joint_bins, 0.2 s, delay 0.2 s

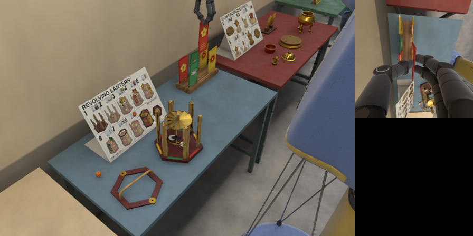R joints 113 38 -127 74 -77 25 -58, 891 -435 410, -7 0 -100, -100 0 7, 0, tips 0 -11 176, 15 10 178, -15 10 178. Torso joints 836. Base. Camera -2 899 1078, 48 -59 -65, -78 -63 0

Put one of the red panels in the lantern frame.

129 125 133 141 131 129 146 0 128 128 128 128 128 128 128 128 128 128 128 128 128
